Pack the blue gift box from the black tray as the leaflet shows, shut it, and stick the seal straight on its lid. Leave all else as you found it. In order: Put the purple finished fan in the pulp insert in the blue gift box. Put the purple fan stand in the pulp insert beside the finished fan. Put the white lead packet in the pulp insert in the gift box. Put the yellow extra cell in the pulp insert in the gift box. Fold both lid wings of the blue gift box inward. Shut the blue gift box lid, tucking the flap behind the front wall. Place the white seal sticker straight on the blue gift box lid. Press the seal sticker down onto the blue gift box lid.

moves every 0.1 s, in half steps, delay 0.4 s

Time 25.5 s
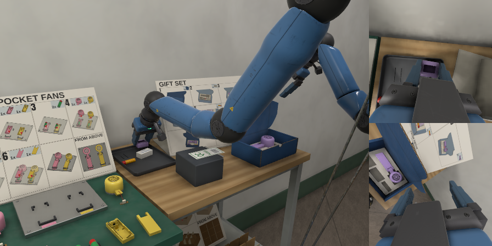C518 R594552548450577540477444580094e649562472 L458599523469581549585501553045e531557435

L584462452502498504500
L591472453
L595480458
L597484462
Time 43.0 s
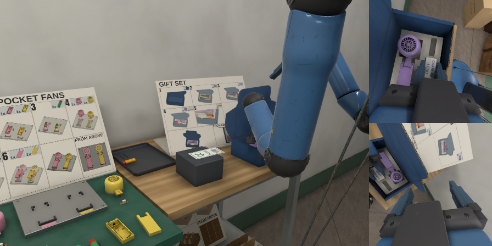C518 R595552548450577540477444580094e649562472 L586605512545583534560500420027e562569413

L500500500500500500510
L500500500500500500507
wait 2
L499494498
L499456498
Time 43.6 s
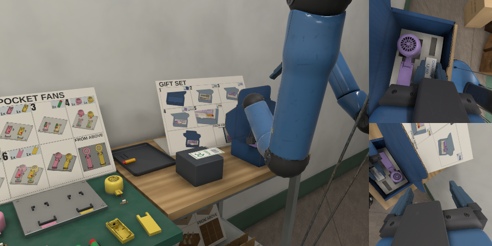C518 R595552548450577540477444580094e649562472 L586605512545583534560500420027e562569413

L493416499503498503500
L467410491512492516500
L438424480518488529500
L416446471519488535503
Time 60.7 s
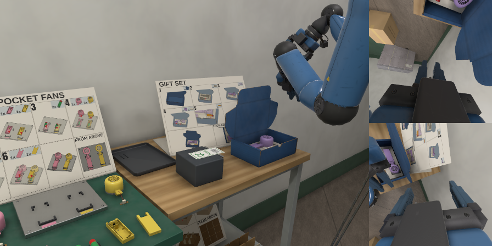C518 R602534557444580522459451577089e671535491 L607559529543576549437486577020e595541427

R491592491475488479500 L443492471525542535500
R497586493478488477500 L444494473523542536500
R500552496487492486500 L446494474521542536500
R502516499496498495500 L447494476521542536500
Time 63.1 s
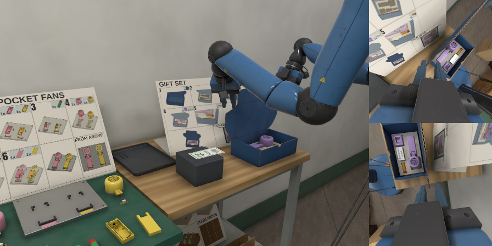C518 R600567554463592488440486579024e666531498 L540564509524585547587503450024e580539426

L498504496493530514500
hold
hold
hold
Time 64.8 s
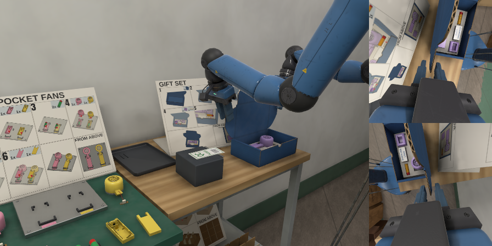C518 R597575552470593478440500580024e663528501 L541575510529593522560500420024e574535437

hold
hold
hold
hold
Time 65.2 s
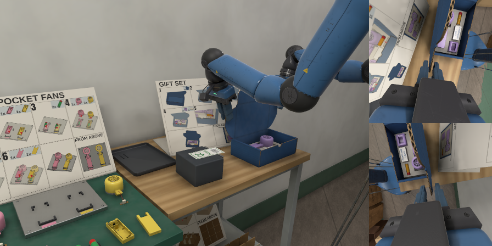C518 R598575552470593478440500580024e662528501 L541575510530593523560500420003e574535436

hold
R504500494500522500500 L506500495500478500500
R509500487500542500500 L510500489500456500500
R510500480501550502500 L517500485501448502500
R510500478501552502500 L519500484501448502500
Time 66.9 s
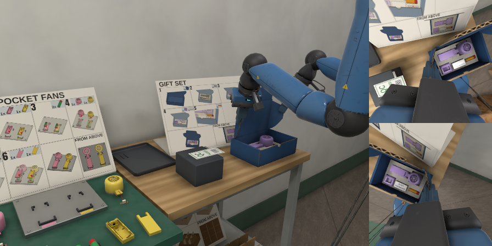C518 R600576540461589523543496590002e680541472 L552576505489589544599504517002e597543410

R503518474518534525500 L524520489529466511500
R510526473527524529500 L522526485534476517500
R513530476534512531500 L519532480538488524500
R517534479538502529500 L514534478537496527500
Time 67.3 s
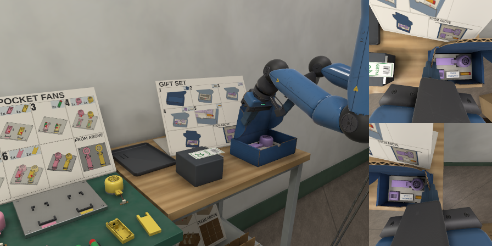C518 R599577535464583542573497568002e686543465 L557578504470583547586503551002e601543401

R516532486535496523500 L509532481532504527500
R514530491533494518500 L506530484525506526500
R512526492526494514500 L505526487519506522500
R506516495514496507500 L503516492510504513500
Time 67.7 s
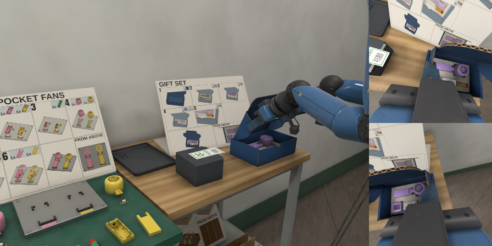C518 R600583530455562564582502557002e700543457 L561583501451562562578498563002e601540384

hold
R500502500500500500500
hold
hold
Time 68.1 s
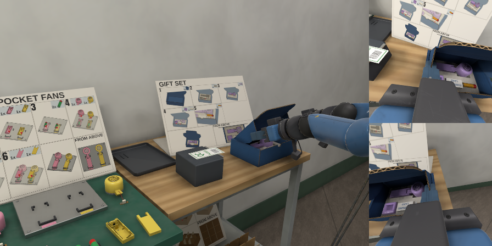C518 R603589528444539573579499561002e706542455 L563589498446539574581502559002e600538379

L499500503500500500512
hold
L500500500
L500500500
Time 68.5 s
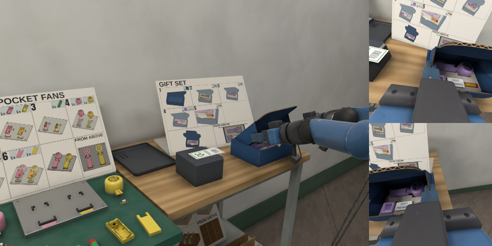C518 R603589528444539573579499561002e706542455 L563589498445539574581502559002e600538379

hold
hold
L504496494498500501512
L520484471496502502500
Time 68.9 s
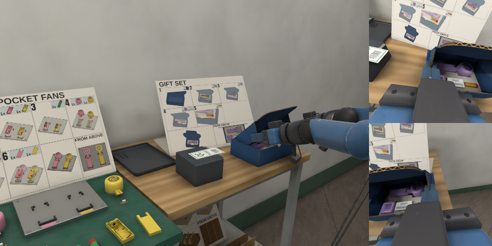C518 R603589528444539573579498561002e706542455 L563589498446539574581501559014e600538379

L534472454489506505524
L535462457472512511500
L532452470458516515500
L530440484452522516500
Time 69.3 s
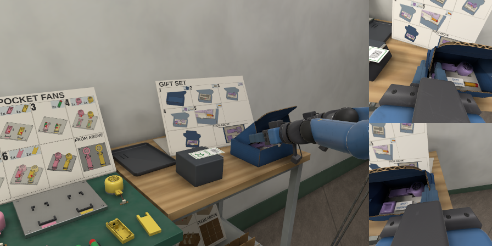C518 R603589528444539573579498561002e706542455 L565587495446540574581503558026e599537376

R500500500 L530428497448528517500
L528424513450534516500
L523430527454538515500
L517440541456540514500
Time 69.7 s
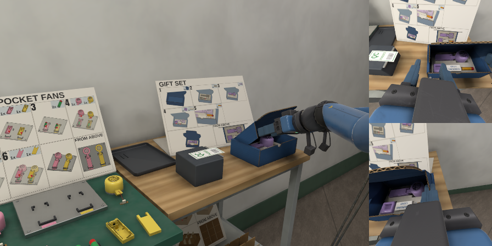C518 R603589528445539574579498561002e706542455 L572577488450554567586525544050e595534369

L515450552458542515500
L512462565461544516500
L512476569464546517500
L511494566464546517500
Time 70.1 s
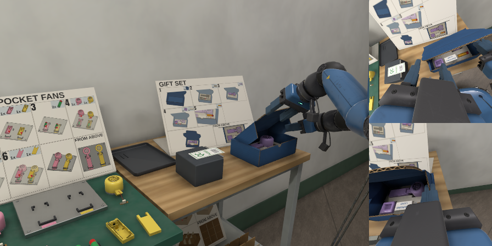C518 R603589528445539573579498561002e706542455 L578562493460571558589545507050e597539381

L512508559466546516500
L512514541465546514500
L512518521464544512500
L515524500473532508500
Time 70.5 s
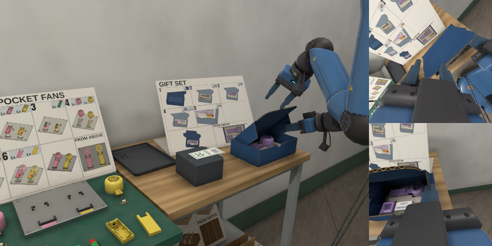C518 R603589528445539573579498561002e706542455 L581557509469583547575551458050e598543406

L518534483486516502500
L515542480494506501500
L509550482
L503554492
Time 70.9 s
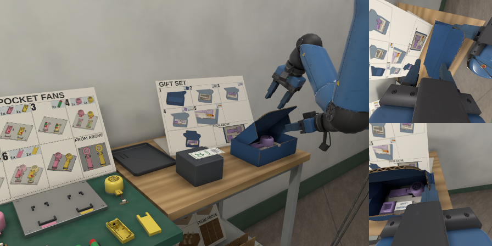C518 R603589528445539573579498561002e706542455 L583561512474590535556544430050e598542419

L497552499
L499514498
L503474492
L502470495
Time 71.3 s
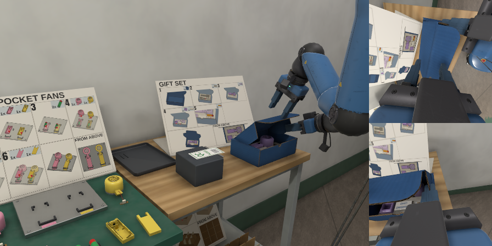C518 R603589527444538574579498561002e706542455 L586571509474591534554542427050e598543414

hold
hold
hold
R500500500498500501512
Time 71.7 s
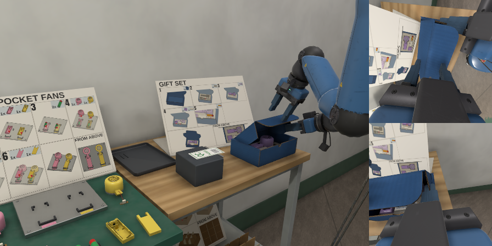C518 R603589528444539573579498561002e706542455 L586569509474591534554542427050e599543414

hold
R500500500500500500500
hold
hold
hold
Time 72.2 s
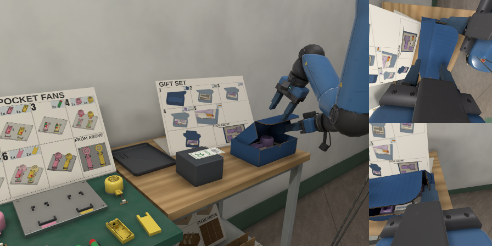C518 R603589528444539573579499561005e706542455 L586569509475591534554542428050e599543414

R509496491 L500500500
R527484472499496498500
R535486471495494498500
R525496493488492499500
R513506514486488498500
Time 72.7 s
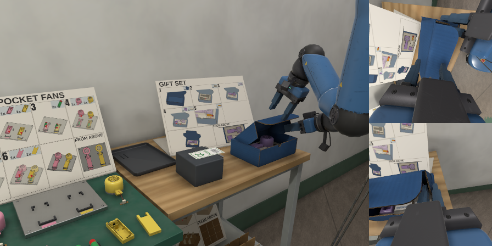C518 R603589528444539573579499561014e707542454 L586569509475591534554542428050e599543414

R509508520484488499500
R507508521485490500500
R503508521482488499486
R493508519479486498500
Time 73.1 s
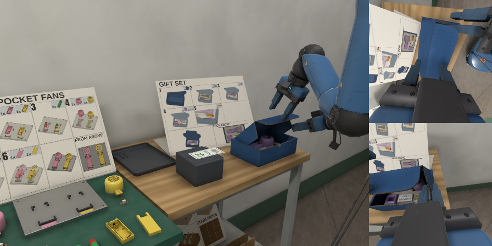C518 R609587524441544568576501565014e712540450 L586569509474591534554542428050e599543414

R485506516478484499500
R482508513478482499500
R478512515473478499500
R475516518466476498500
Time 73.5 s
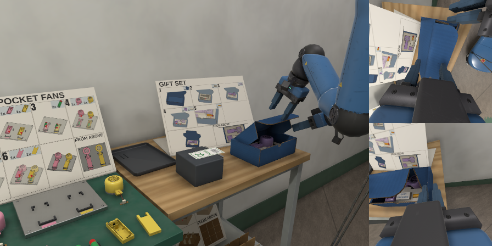C518 R610589529436553556570510571014e708541447 L586569509474591534554542428050e598543414

R479520512476482500500
R490526502
R496528495
R497526495
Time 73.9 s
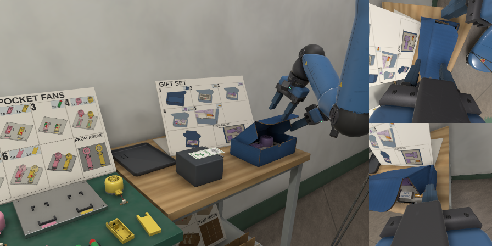C518 R606591532429562535559524577000e698543454 L586569509474591534554542428050e599543414

R498528496
R500528496497500495500
hold
hold
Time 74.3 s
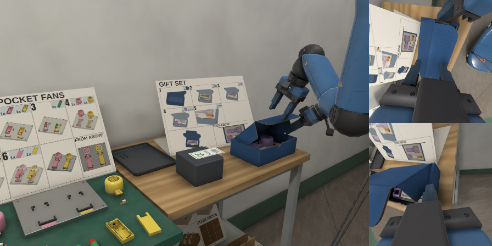C518 R604595533427563527554530578000e695543457 L586569509474591534554542428050e599543414

hold
L498518501
L499534498
L500540500
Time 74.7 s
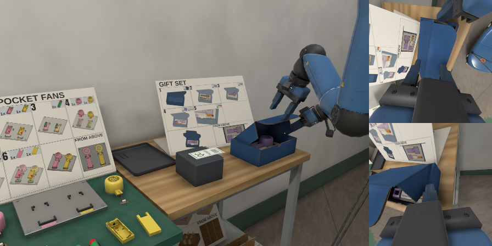C518 R603595533426562527554530578000e695543457 L586569508474591534554542428050e599543414

L498540501
L495540504
L493540508
L489538514
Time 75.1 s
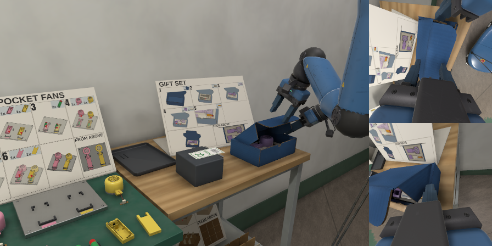C518 R603595533426562527554531578000e695543457 L587573508474591534555542428050e598543412

L483534521
L480528527
L478524528
L485526520
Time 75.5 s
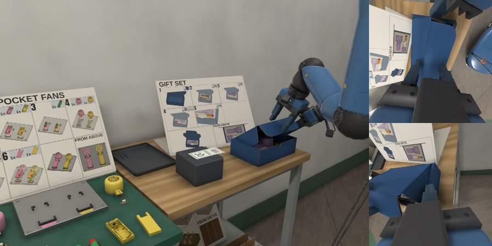C518 R603595533426562527554530578000e695543457 L587581508475591533555542427050e598543410

L493528510
L498530501
L503530497500500500503
L508520490
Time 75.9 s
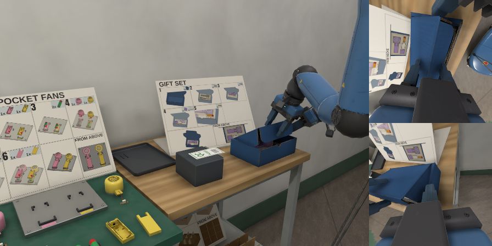C518 R603595533426562527554530578000e695543457 L584587512475591533555542427050e598543414

L513510481497500499507
L516512477
L514520483500502500500
L508528490
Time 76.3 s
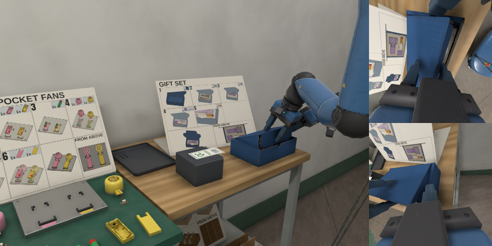C518 R603595533426562527554530578000e695543457 L584592511474590534554543428052e598543411

L503534497
L500536500
L498534501
L499522503
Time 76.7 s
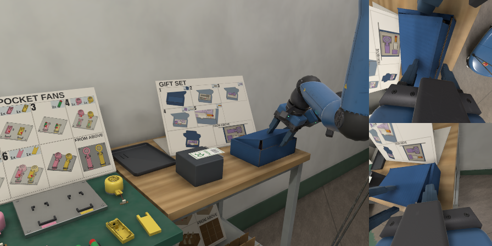C518 R603595533426562527554531578000e695543457 L587595507474590535554543428059e598543407

hold
hold
L496472500498494501484
L488434499502484504481
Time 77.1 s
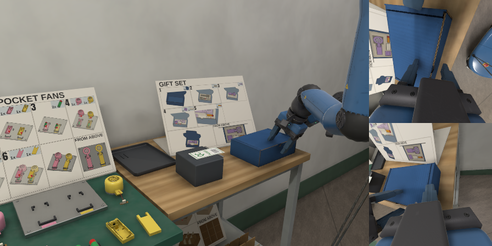C518 R603595533426562527554531578000e695543457 L588600506474590535554544428059e598543407

R500526496 L468428497509468509500
R500522496 L447446489511454515500
R500506496 L425460482512448516500
R497486493 L412468477512446516500
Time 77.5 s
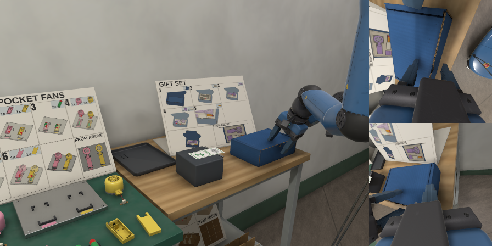C518 R603595533426562527554531578000e695543457 L587596506471589535556545430058e598543406

R484474481 L409476470509444515500
R470472470 L410484467509444514500
R467490462 L411492464507444515500
R466510465 L413498465503442516500
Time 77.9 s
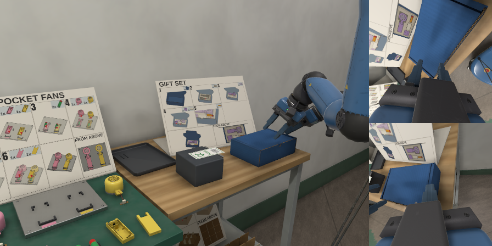C518 R603595533427564526555530578000e696543456 L575585503452583529570556456040e598543406

R477524480 L418506465502444519500
R493530494 L422512465498446521500
R500530500 L431516466495446522500
R502532499 L441518468493446523500
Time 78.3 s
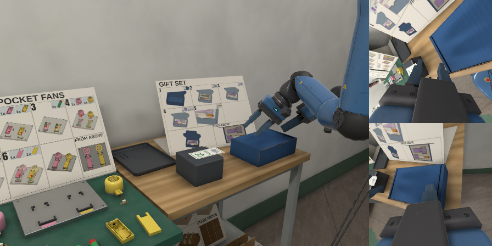C518 R597591526428564526555530578000e697543456 L555582495435576509575565491040e598543412

R505534496 L456520472489448525500
L470520479488452521500
L483512492492470512500
L494504501
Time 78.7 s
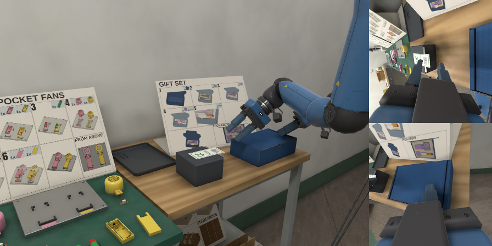C518 R595594525427563527555530578000e696543457 L539585487427564479562576519040e595541424

hold
hold
hold
hold
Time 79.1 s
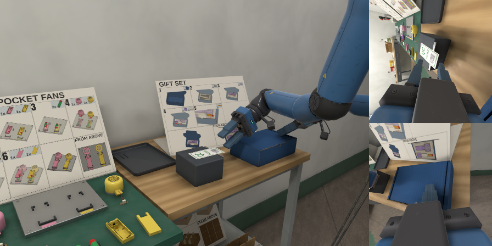C518 R595594525426562527554530578000e696543457 L534588483429553454544585529040e592539434

hold
hold
L497502503
L496506506
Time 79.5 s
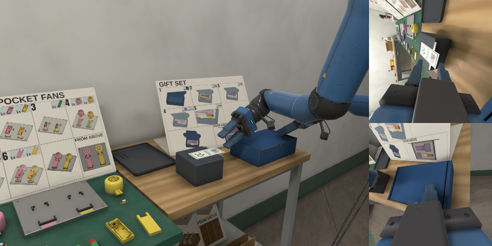C518 R595594525426561528554530579000e696543457 L534587483429553455545585529040e592539434

hold
hold
L498502505
hold
hold
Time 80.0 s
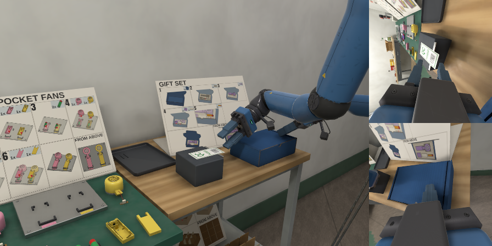C518 R595594525426561528554530578000e696543457 L534588483429553455545585529040e592539435

L488512499
L476526491
L472530487
L474526488
L481516493
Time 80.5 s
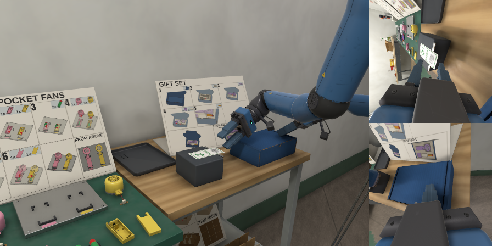C518 R595594525426561528554530578000e696543457 L533589483429553455545585529040e592539435

hold
hold
L499502503500500500460
hold
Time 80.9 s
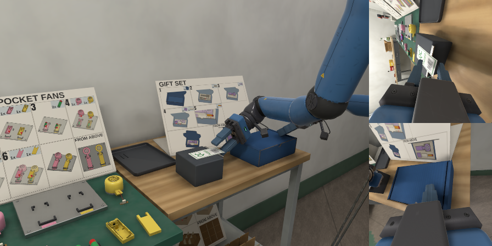C518 R595594525426561528554530578000e696543457 L528594480429553454545585529040e591539434

hold
hold
hold
hold
hold
